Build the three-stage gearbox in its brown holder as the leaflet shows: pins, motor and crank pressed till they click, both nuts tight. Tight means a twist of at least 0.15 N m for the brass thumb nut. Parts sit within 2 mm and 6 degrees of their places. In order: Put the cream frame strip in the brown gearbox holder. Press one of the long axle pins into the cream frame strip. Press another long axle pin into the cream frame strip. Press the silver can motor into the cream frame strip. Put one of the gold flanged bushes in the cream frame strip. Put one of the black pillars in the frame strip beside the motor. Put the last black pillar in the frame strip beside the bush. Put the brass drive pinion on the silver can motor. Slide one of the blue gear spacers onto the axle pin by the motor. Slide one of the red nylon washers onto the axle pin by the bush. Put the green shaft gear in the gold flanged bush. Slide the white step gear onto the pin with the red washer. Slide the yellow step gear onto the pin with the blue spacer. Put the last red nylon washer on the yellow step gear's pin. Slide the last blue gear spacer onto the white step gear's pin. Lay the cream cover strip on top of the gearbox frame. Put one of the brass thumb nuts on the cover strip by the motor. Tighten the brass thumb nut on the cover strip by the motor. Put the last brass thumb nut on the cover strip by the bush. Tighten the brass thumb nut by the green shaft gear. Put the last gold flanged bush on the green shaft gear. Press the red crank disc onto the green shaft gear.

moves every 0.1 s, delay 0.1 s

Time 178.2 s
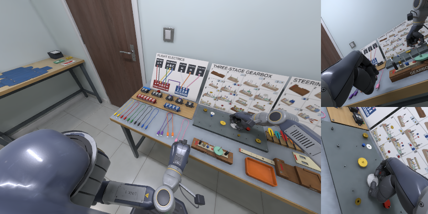C546 R614641347499600503477497597007t517531607i518563608m506543574r490540566l479539559e621578244 L533629307539565566481575437000t521456580i518452625m506457574r490460566l478462560e431634266

R499499499
hold
Rt500504500i500496500
Rt500505500i500495500
Ri500495500
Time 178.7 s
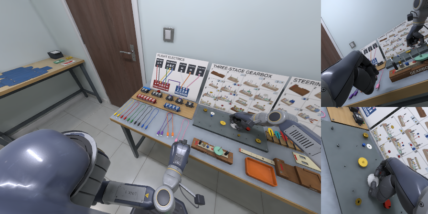C546 R614641347499600503477497597003t517534607i518560608m506543574r490540566l479539559e621578244 L533629307539565566481575437000t521456580i518452625m506457574r490460566l478462560e431634266

Ri500495500
Ri501495500
Rt500501500i501495500
Rt500502500i501495500
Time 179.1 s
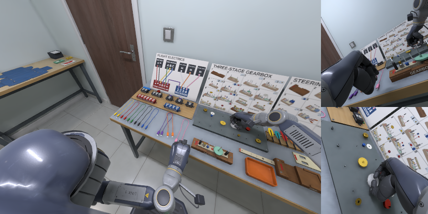C546 R614641347499600503477497597000t517536607i519555608m506543574r490540566l479539559e622578244 L533629307539565566481575437000t521456580i518452625m506457574r490460566l478462560e431634266

Rt500503500
Rt500500499i500498499
Rt501503497i501496497m500500497r500500497l500500498
Ri501496496l501500497
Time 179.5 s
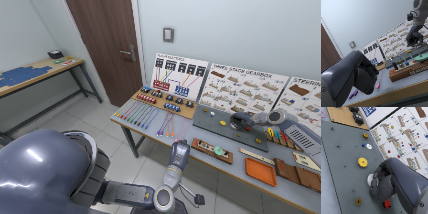C546 R614641347499600503477497597000t517536607i519553608m507544574r490540566l479539559e622578244 L533629307539565566481575437000t521456580i518452625m506457574r490460566l478462560e431634266

Rt501506497i501495497m500500497r500500497
Rm500500497r500500497l501501498
R499498499t501507497i501494497m500500497r500500497l500500498
R499495499t501509496i501492495m500500497l500500498
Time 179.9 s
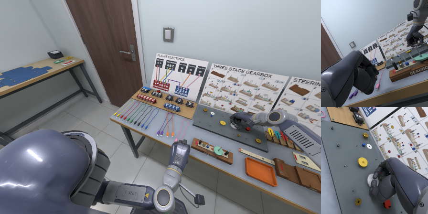C546 R614641347499600503477497597000t517536606i520553608m507544569r490540562l479540555e622578244 L533629307539565566481575437000t521456580i518452625m506457574r490460566l478462560e431634266

R499491499i501491494m500500497r500500497l500500498
R499489499m500500497l500501498
R499488500t502509495m500500497r500501497l500501498e501492501
R499485500m500500497l500501498e501490502
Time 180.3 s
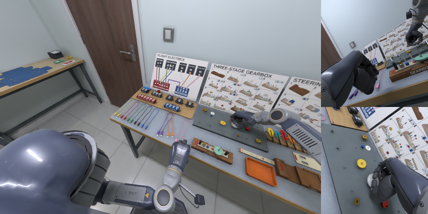C546 R614637347499600503477497597000t517537606i521553608m507544566r490540559l479540553e622577243 L533629307539565566481575437000t521456580i518452625m506457574r490460566l478462560e431634266

R499481499e502489500
R497479497m500501498r500501498l500501499e502489500
R493481495499500500500e502488498
R488485492
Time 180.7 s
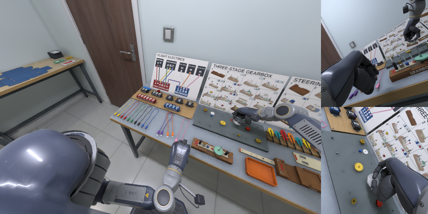C546 R613629346499600503477497597000t517537606i521553608m507544563r490541557l478541551e623571242 L533629307539565566481575437000t521456580i518452625m506457574r490460566l478462560e430634266

R482492486499500500500r499501499
R475494481
R469495476499500500500e505486486
R464493474498499500500e504481486
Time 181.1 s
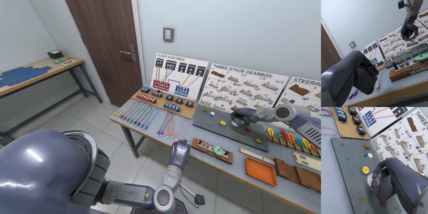C546 R603626338500600502477498597000t517537606i521553608m507545563r490542556l478542551e625565237 L533629307539565566481575437000t521456580i518452625m506457574r490460566l478462560e430634266

R462493472e503482487
R461494472498500500500e502483489
R461495471e500483493
R462496472498500500500e499483496
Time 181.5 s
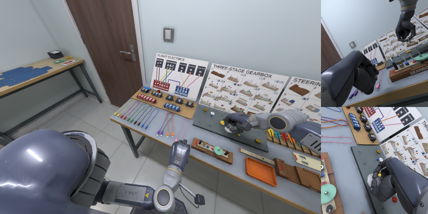C546 R587623326500600499477501597000t517537606i521553608m507545563r490542556l478542551e626557232 L533629307539565566481575437000t521456580i518452625m506457574r490460566l478462560e431634266

R463497473498500500500
R467498475498500500500
R473500479t503509495r500501500
R482504486
